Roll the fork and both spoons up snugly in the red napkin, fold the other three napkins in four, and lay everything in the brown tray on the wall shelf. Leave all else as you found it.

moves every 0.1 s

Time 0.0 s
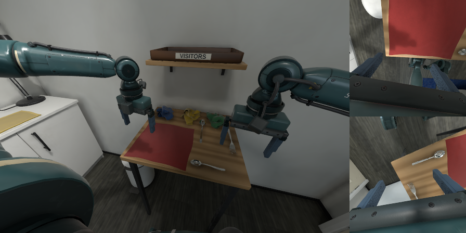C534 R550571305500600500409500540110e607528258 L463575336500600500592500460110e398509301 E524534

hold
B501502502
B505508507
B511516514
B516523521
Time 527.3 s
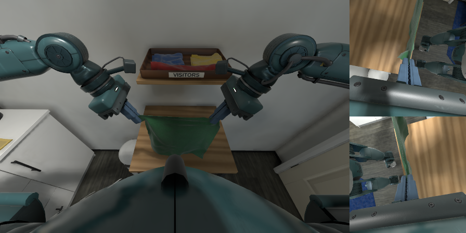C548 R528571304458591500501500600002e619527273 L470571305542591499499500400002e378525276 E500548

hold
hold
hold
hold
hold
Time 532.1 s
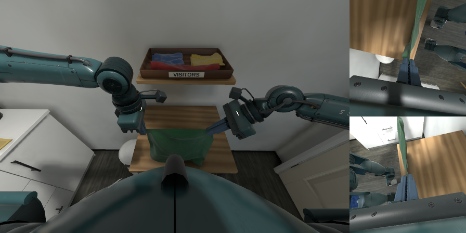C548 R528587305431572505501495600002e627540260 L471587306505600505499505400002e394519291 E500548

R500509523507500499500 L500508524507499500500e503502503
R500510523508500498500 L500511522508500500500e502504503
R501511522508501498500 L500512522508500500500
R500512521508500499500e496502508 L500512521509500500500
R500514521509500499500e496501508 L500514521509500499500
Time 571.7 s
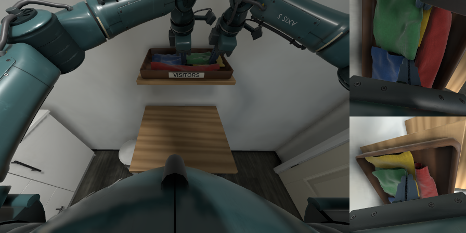C548 R537551367491590542499542409002e594525296 L508552368509590542499542409001e440518307 E500548

R500500500500500500506 L500499501500500500507
R500500501
hold
R500500500500500500508 L500500500500500500507
R500500500
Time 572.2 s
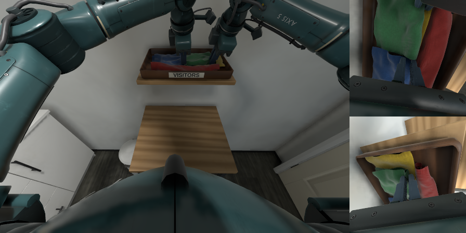C548 R537551367491590542499542409011e594525297 L508551368509590542499542409014e440518307 E500548

hold
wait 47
R500499500 L500499500
R501495499 L499495499
R503490498500500500503 L497490498500500500503
R505485497 L495485497
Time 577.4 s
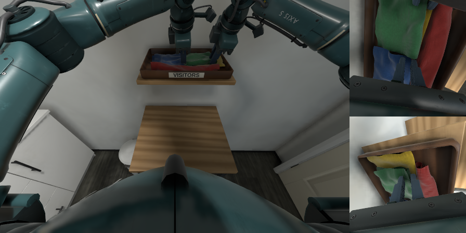C548 R537549367491590542499542409017e594524296 L508549368509590542499542409014e440517306 E500548

R505483496 L493482496500500500504
R506484495 L489482494
R508486495501500501500 L483485493501501499500
R509487495501499502500 L476486492502501497500
R510486494502498503503 L470485491502501496500e463495493
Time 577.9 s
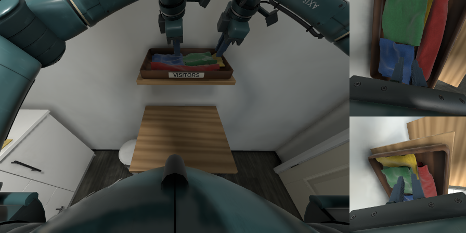C548 R541541365490590543499543410017e596522294 L500541365511590543499543410018e431514305 E500548

R511486494503498504500 L464484490502502496500
R513487494503498505504 L461485489502503496503
R512488494502498505500 L460487489502502496500
R512489495502498504500 L461488489503502496500
R510490495503498504500 L465490491502502496500
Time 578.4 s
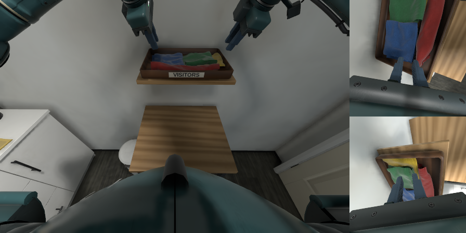C548 R547534361481586547499547412021e604522289 L480533360519586547499548412021e409515299 E500548

R509492496503498504500 L470491492502502496503
R506495497 L478494495
R504497498501499502503 L486497497501501499500
L493498498
R501500500 L498499499
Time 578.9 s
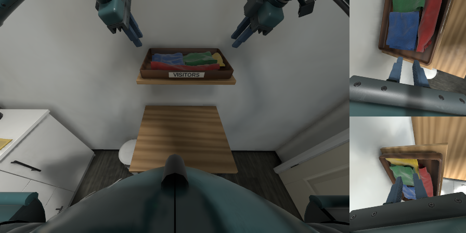C548 R550532360476584549499550414024e607523286 L470530357524584548499550413024e399517294 E500548

hold
hold
hold
hold
L505501501499496498503e504495501
L510502502498491497505
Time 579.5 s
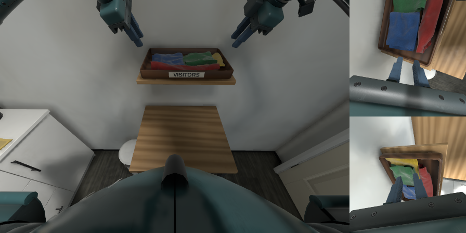C548 R550532360476584549499550413024e607523286 L471530357524584548503549413029e399516294 E500548

L513503503497488497500
L514503503497486497500
L516503503497485496500
L517503503497484496505
L517504504496484495500
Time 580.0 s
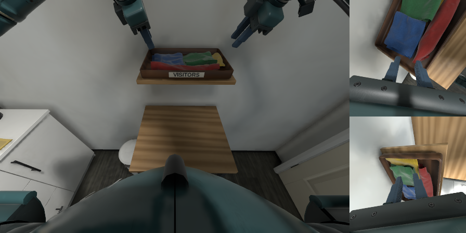C548 R550532360476584549499550413024e607523286 L479532359516586549529543415034e408514298 E500548

L518504504496483495500
L518504504496482495500
L519504504496482495505
L519504504496482495500
L520504504496482495500
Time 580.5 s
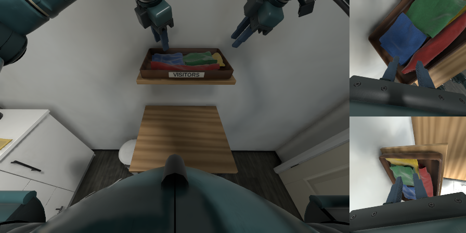C548 R550532360476584549499550413024e607523286 L489534361509588546559533426039e420512302 E500548

L520504504497482495500
L519505504497482495504e525495504
L518505504496483496500
L518505503496483496503
L518505503497484496500
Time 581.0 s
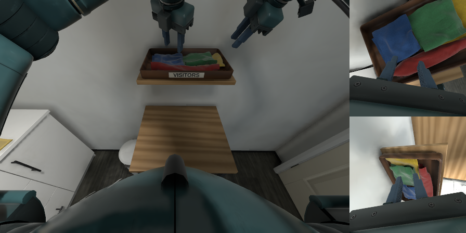C548 R550532360476584549499550413024e607523286 L499537362501591542582523448046e434510304 E500548

L517505504497485495500
L517506504497486493500
L517506503498486491500
L518507503498486490500
L518507503498486490503
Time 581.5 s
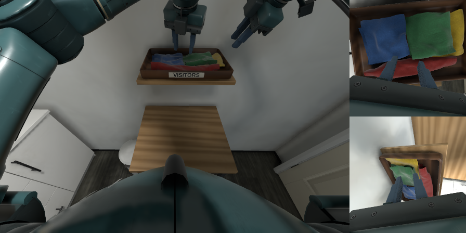C548 R550532360476584549499550413024e607523286 L508540364504592538595508470046e444512305 E500548

L519508503498486490500
L518508503498486491500
L516508503498488492500
L514508503499490493500
L510509504499492494500
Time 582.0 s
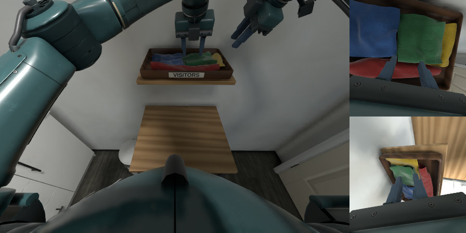C548 R550532360476584549499550413024e607523286 L517545366509592537599493492049e451516305 E500548

L507509503499495496500
L504509503
L502509504
L501510504
L501509504e501501500
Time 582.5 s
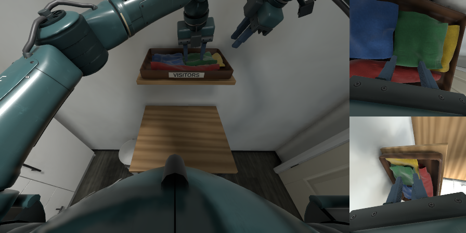C548 R550532360476584549499550413024e607523286 L518550367510593537599491495049e452519306 E500548

L501508503
L500507504
L500507504
L500506504
L500505503
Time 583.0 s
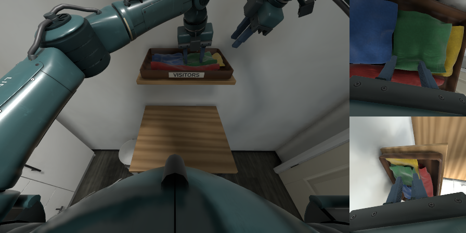C548 R550532360476584549499550413024e607523286 L519553369511592537599491495049e453520306 E500548

hold
L500499501
L500495500
L499489499
L499485499
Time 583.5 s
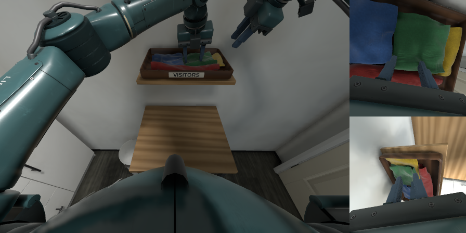C548 R550532360476584549499550413024e607523286 L518550369510592537599491495049e454519306 E500548

L499484499
L498484498500500500506
L493485495501501501500
L486485493501503502511
L475484490501506504500
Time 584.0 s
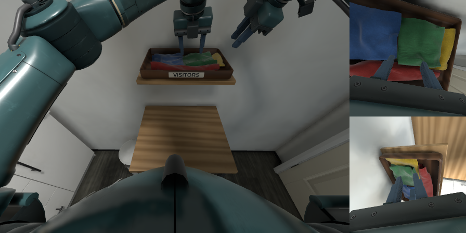C548 R550532360476584549499550413024e607523286 L514542367510592537599493492060e451515305 E500548

L465484487501508506505
L457483483501510508500e457489497
L453483481501512509505e454489494
L451484481502512509500e454491492
L452485482502512509505e456494490
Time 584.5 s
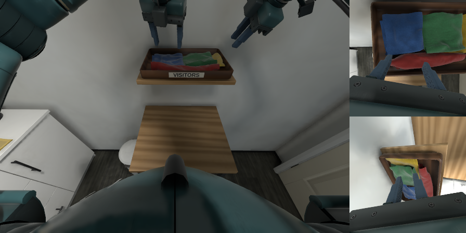C548 R550532360476584549499550413024e607523286 L491533359504592540596508473074e429510303 E500548

L456488483501511508500e462496489
L461489485501509507505e467497489
L471493489500507505500e477497491
L481495493500505504500e485498494
L491498497
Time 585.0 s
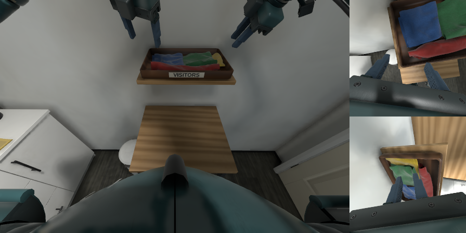C548 R550532360476584549499550414024e607523286 L475529353500591541590517460080e414509298 E500548

hold
hold
hold
R501500491499498499512 L493500493500500500504
R501500481498497498524 L486501485499500500508
R501499473497496498500 L480500478
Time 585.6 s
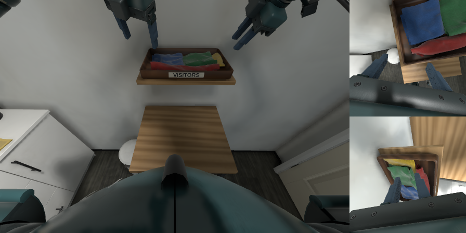C548 R550532356476585547501549413036e609523284 L472529350500592540590517460088e410510297 E500548

R501499470497495498525 L477501476498500500505
R503499467496494497500 L475501474e472496481
R502499464496493497519 L474501472498500500504e471494477
R502499463496494497500e511497486 L473500471498500500500e472499478
R502500464496494497516 L473501471497500500504e474503480
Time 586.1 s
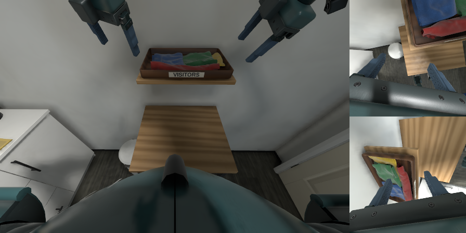C548 R551531339476589540513543411073e614523278 L459529336500593538590516460097e395509288 E500548

R502500466496494497500 L474501473e475499477
R502500468496494498516 L476501475498500500505e477498476
R502500471497495498500 L479501478498500500500e482501480
R501500477497496498516 L483501482498500501504e486504485
R501500484498497498500 L488501487
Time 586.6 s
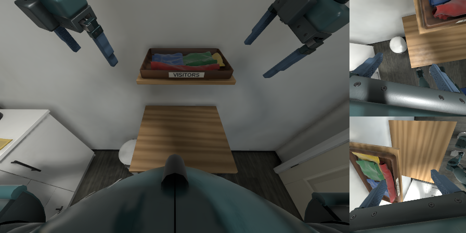C548 R552532323477592532523537410106e618522273 L447530324500594535590515459110e384510277 E500548

R500500490498498499500 L492500492499500500500
R500500494 L496500496
hold
hold
hold
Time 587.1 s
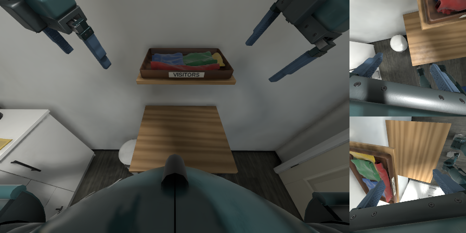C548 R552531320477592530525536410110e619522272 L445530322500594534590515459110e382511275 E500548

hold
hold
hold
hold
hold
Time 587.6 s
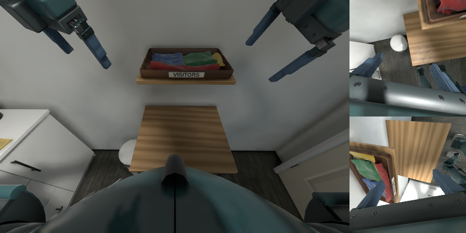C548 R552532320477592530525536410110e619522272 L445530322500594534590515459110e382511275 E500548

done
